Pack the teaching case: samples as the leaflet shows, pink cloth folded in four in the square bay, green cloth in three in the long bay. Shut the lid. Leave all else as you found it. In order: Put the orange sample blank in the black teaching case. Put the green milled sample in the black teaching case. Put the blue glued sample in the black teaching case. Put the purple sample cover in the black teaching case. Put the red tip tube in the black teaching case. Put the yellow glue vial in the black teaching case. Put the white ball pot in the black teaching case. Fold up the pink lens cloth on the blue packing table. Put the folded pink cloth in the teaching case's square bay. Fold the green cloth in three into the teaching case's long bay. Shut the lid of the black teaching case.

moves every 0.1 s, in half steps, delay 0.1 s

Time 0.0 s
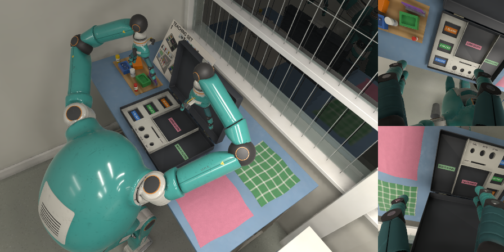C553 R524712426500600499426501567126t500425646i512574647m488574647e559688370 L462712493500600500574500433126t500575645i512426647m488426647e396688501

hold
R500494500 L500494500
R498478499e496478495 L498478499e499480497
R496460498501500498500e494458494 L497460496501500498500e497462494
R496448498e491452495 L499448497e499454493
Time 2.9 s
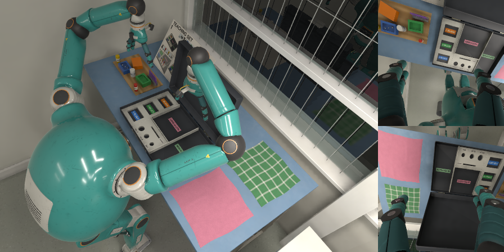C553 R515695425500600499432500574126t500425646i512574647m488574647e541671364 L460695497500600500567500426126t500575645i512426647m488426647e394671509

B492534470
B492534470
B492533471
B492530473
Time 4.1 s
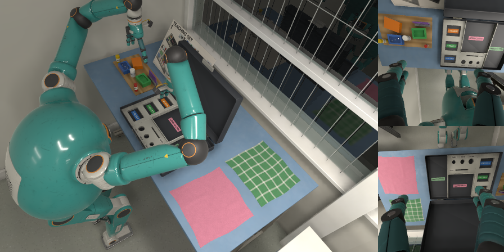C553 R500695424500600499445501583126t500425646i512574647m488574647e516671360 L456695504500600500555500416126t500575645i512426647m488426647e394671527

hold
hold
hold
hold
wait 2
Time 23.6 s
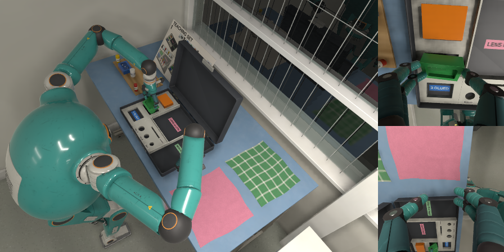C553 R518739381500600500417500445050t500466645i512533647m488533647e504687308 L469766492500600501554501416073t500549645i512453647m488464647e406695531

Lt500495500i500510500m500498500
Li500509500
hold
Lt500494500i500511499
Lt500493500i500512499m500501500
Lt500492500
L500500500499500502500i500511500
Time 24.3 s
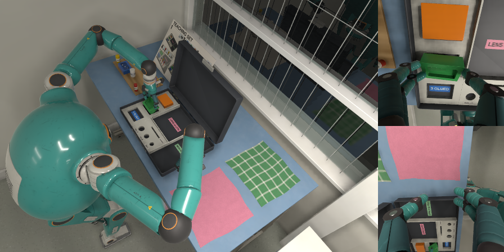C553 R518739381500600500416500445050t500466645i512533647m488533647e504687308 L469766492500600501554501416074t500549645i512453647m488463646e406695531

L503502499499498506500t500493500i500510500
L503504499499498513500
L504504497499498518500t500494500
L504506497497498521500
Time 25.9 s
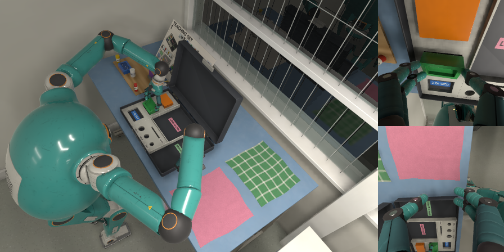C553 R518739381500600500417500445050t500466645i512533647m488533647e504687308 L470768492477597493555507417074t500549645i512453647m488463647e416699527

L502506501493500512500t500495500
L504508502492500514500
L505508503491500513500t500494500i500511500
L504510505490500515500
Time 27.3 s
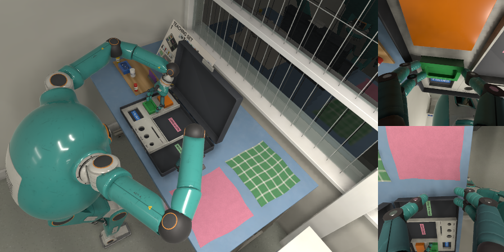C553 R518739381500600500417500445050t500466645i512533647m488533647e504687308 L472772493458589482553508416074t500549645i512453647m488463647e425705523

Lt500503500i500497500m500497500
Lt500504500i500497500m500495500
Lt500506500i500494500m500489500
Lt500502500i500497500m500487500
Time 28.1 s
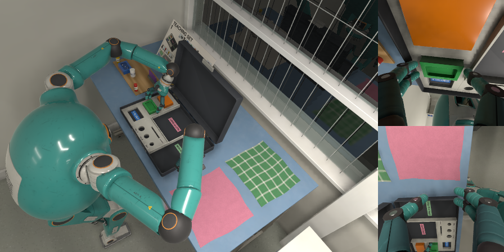C553 R518739381500600500416500445050t500466645i512533647m488533647e504687308 L472772493458589482553508416090t500554645i512447647m488448647e425705523

hold
L499488502
L499464502
L499452502503498495500
L495458504508494486500e472462514
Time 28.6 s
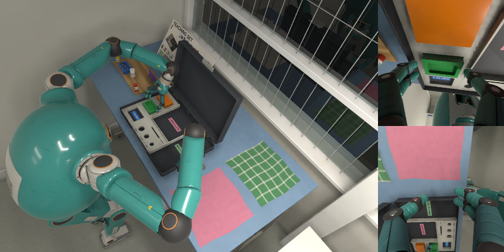C553 R518739381500600500416500445050t500466645i512533647m488533647e504687308 L471767493459589482553508416090t500554645i512447647m488448647e423702523

L493466508513490477500
L491468509514488474500
L491470509514486471500
L490470510515486469500
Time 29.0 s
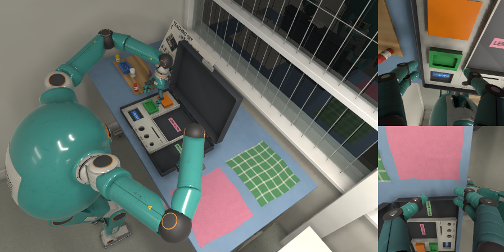C553 R518739381500600500416500445050t500466645i512533647m488533647e504686308 L470759495476596489561506421090t500554645i512447647m488448647e412694528

L488472514516486470500t500492500i500507499m500505500
L486478517515484472500i500510499
L479482530511480481500i500504500m500505500
L469486547505470491500t500499500i500505500m500505500
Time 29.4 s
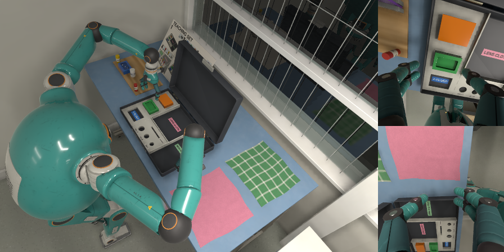C553 R518739381500600500417500445050t500466645i512533647m488533647e504686308 L468754498497600498570501428080t500548645i512452646m488451647e402690531

L463490559501464498500m500505500
L459496566500464500500t500499500i500503500
L457498570500464500500t500498500e443492505
L457500570499464502500t500499500i500502500
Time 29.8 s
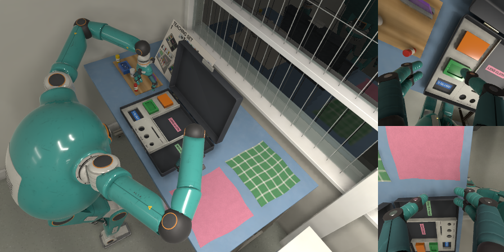C553 R518739381500600500416500445050t500466645i512533647m488533647e504686308 L460752512501600500587499451073t500547645i512457646m488456647e385688534

L458500568499464502500t500494500i500506500m500505500
L457500570500464500500t500498500i500502500m500502500
L457498570502464501500i500499500m500499500
L458498568502462501500i500497500m500498500
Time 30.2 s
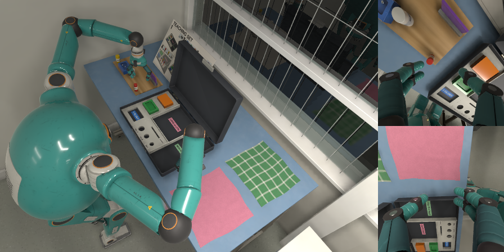C553 R518739381500600500417500445050t500466645i512533647m488533647e504686308 L450752528501600500597499477067t500543646i512460647m488459647e374688534

L458500568500462500500
L458500568500464500500
L458500568500464500500
L457498570500464500500
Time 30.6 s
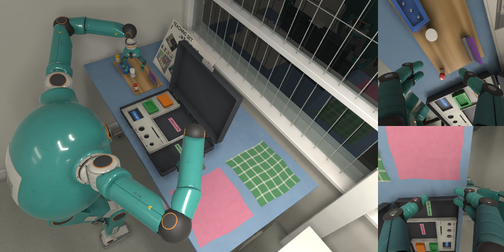C553 R518739381500600500416500445050t500466645i512533647m488533647e504686308 L442752541501600500600499502069t500544645i512458647m488457647e367688533

L457498570500464500500
L458500568502464501500
L460502565502464501500
L462506561500464500500
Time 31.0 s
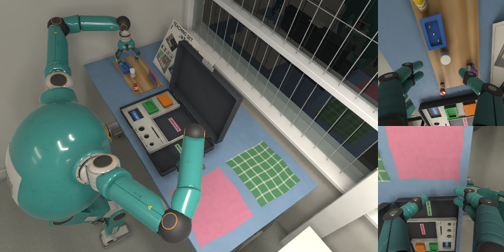C553 R518739381500600500416500445050t500466645i512533647m488533647e504686308 L433752556501600500596499530069t500544645i512458647m488457647e361689532

L467518552500468500500
L474534543502478501500
L481542531502488501500
L491538516e503498499
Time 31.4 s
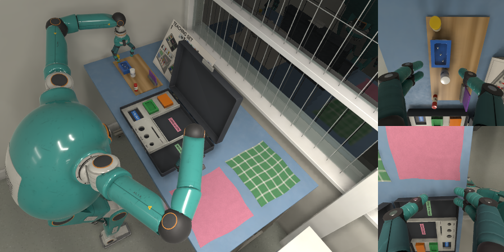C553 R518739381500600500416500445050t500466645i512533647m488533647e504686308 L425757569501600500586500552069t500544645i512458647m488457647e360690533

L498526504e504496500
Le502502501
hold
hold
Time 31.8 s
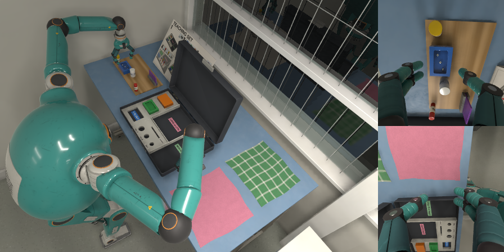C553 R518739381500600500417500445050t500466645i512533647m488533647e504687308 L424762570500600500585500553069t500544645i512458647m488457647e360690533

hold
hold
L499520497
L497538496500498500500
L497542496
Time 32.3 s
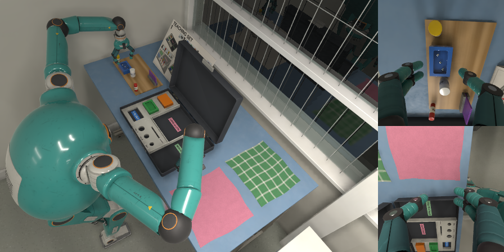C553 R518739381500600500416500445050t500466645i512533647m488533647e504687308 L424764570500600500585500553069t500544645i512458647m488457647e360691533

L498538499500500500500
L498532499
L500524500
L500514500
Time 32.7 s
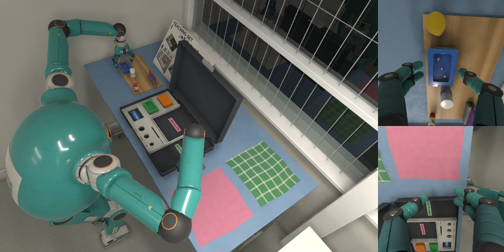C553 R518739381500600500416500445050t500466645i512533647m488533647e504687308 L424772569500600500585500553069t500544645i512458647m488457647e361693533

hold
hold
Lt500496500i500504500m500504500
Lt500488500i500512500m500512500
Lt500496500i500503500m500503500
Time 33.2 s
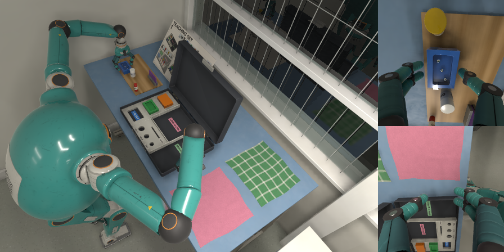C553 R518739381500600500416500445050t500466645i512533647m488533647e504687308 L424773570500600500585500553066t500542646i512459647m488459647e361693533

Lt500498500i500502500m500502500
Lt500497500i500502500m500502500
Lt500490498i500508499m500508499
Lt500484497i500512498m500512498
Lt500484497i500513498m500513498
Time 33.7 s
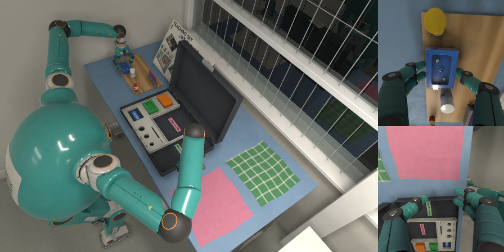C553 R518739381500600500416500445050t500466645i512533647m488533647e504687308 L424773570500600500585500553053t500535645i512465646m488465646e361693533

Lt500484497i500513498m500513498
Li500513498m500513498
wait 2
L500474500
L501446498
L502420496
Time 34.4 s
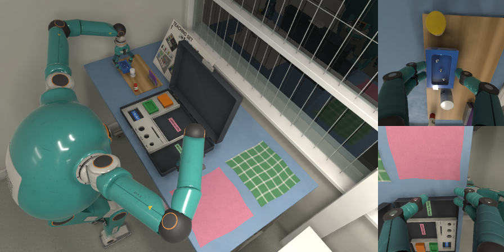C553 R518739382500600500417500445050t500466645i512533647m488533647e504687308 L424768569500600500585500553053t500535645i512465646m488465647e360692533

L503408490
L511420463
L520444431
L526472412
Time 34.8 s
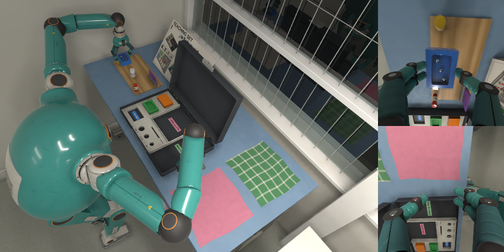C553 R518739381500600500416500445050t500466645i512533647m488533647e504687308 L426751561500600500585499553053t500535645i512465646m488465647e357688531

L529492402
L530502400
L530502400498498499500e515492502
L531502398e521490503
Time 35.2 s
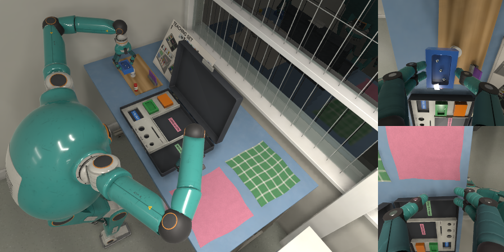C553 R518739381500600500416500445050t500466645i512533647m488533647e504687308 L431750542500600501585500553053t500535645i512465646m488465647e357688531

L531502398
L530504400
L533502399
L531502398
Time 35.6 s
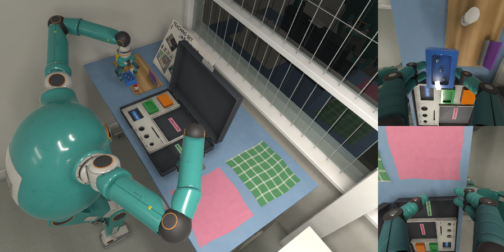C553 R518739381500600500417500445050t500466645i512533647m488533647e504687308 L439751517500600501584500554053t500535645i512465646m488465647e366686533

L531500398
L531502398
L531502398e581490499
L530508400e589490492
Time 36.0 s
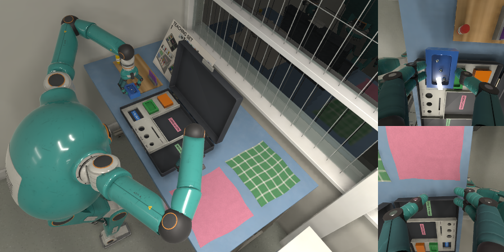C553 R518739381500600500416500445050t500466645i512533647m488533647e504687308 L445752494500600501584500554053t500535645i512465646m488465647e382685533

L527518405e591498488
L522542427
L513558455
L504554480
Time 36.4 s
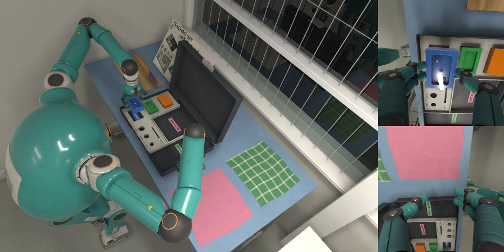C553 R518739381500600500416500445050t500466645i512533647m488533647e504686308 L450760478499600501584500554053t500535645i512465646m488465647e400688531

L501536494
L500516500
hold
hold
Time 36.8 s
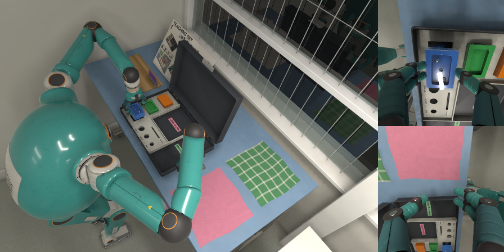C553 R518739381500600500417500445050t500466645i512533647m488533647e504686308 L450765477499600500584500554053t500535645i512465646m488465647e401691532

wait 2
L497502501
L496506503
L495508504
L495508504
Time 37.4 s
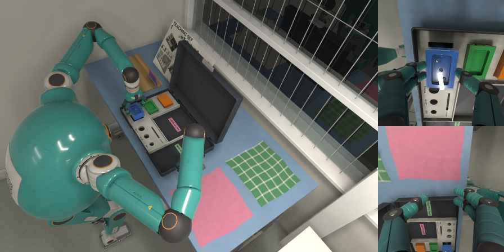C553 R518739381500600500416500445050t500466645i512533647m488533647e504686308 L450766478500600500584500554053t500535645i512465646m488465647e400691532

L494508503499500497500
L494508503
L495508504500498500500
L498508504
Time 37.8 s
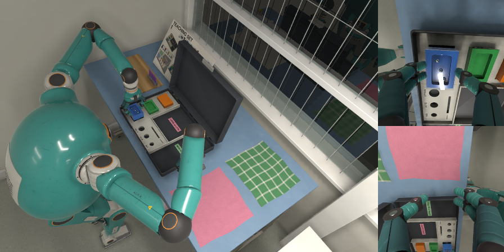C553 R518739381500600500416500445050t500466645i512533647m488533647e504686308 L448768478501600500584500554053t500535645i512465646m488465647e399692533

L499510502
L500510500
L500510500
L500510500
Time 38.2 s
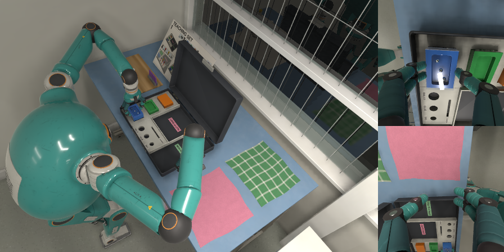C553 R518739381500600500416500445050t500466645i512533647m488533647e504686308 L448770479500600500584500555053t500535645i512465646m488465647e399694533

L500510500
L500510500
L500510500
L500508500
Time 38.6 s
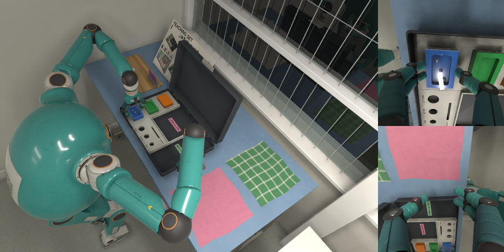C553 R518739381500600500416500445050t500466645i512533647m488533647e504686308 L448773479500600500584500555053t500535645i512465646m488465647e400695533

hold
hold
L500500500
hold
L500500500
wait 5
Lt500489498i500509499m500509499
Lt500497500i500503500m500503500
Lt500501500i500499500m500499500
Lt500502500i500498500m500498500
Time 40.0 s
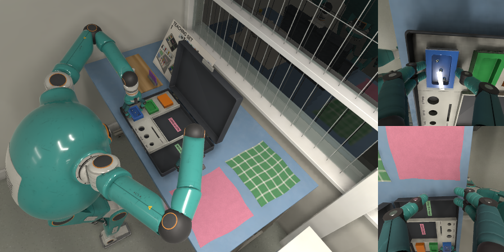C553 R518739381500600500417500445050t500466645i512533647m488533647e504686308 L448773479500600500584500555057t500538646i512463647m488463647e400695533

Lt500503500i500496500m500496500
Lt500504500i500495500m500495500
Lt500505500
Lt500503500
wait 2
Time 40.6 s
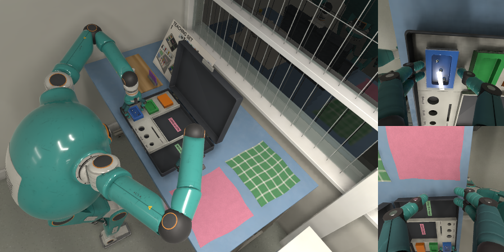C553 R518739381500600500416500445050t500466645i512533647m488533647e504686308 L448773479500600500584500555066t500542646i512459647m488459647e400695533

L500494500
L500472500
L499446502
L501420507
L505410523t500495500i500505500m500505500
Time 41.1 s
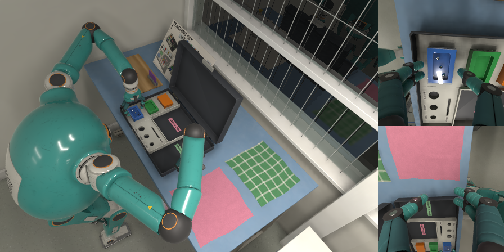C553 R518739381500600500417500445050t500466645i512533647m488533647e504686308 L448767479500600500584500555066t500542646i512459647m488459647e398692533

L511434559t500488500i500512500m500512500
L517468589t500488500i500512500m500512500
L520488605t500488500i500512500m500512500e456500505
L518496608t500487500i500512500m500512500e464500503
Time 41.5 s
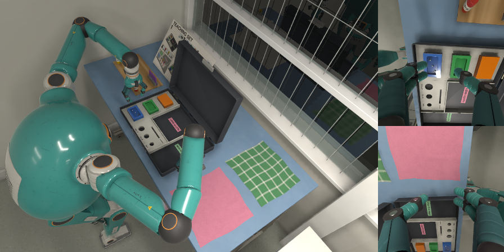C553 R518739381500600500417500445050t500466645i512533647m488533647e504686308 L451753491501600500584500554048t500533646i512468647m488468647e389687533

L518498608t500498500i500501500m500501500
L521498607t500494498i500505499m500505499
L521498607t500496500i500504500m500505500
L521498607502502501500t500495500m500505500
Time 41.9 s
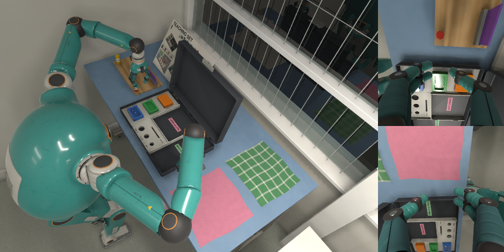C553 R518739381500600500416500445050t500466645i512533647m488533647e504687308 L456752518501600499584500554030t500523645i512476646m488476646e382689534

L526498606i500504500m500504500
L534500599t500495499i500504499m500504499
R500500500 L541514582t500490497i500508498m500508498
L543528558t500501500i500501500m500501500e549514495
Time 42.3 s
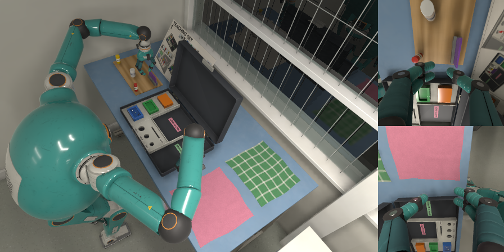C553 R518739381500600500416500445050t500466645i512533647m488533647e504687308 L463752540500600499584501554019t500518645i512481646m488482646e389692534

L529536530
L511532509503502499500
L502520501
L500504500503500499500
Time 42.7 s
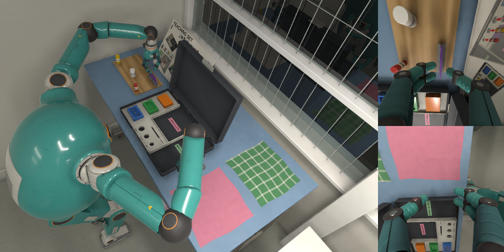C553 R518739381500600500417500445050t500466645i512533647m488533647e504686308 L468759546500600499585500553020t500519645i512482646m488482646e394694534

hold
hold
L500504500
L500520500500498500500
